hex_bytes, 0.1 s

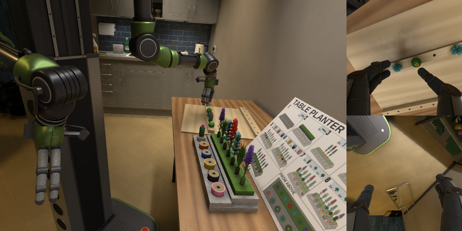R -281 334 345, -9 93 -35, 62 -22 -76, 126, tips 0 -75 146, 12 74 147, -12 74 147. L 219 344 1027, 0 100 -2, 50 1 87, 57, tips 0 38 146, 12 -37 147, -12 -37 147. Base. Camera 453, 3 40 92, 100 -6 0

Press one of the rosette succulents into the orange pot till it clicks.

80080080080080080000080080080080080080080080080084B91F8387FF7FA7D78AE800800800800800800800800800800800800
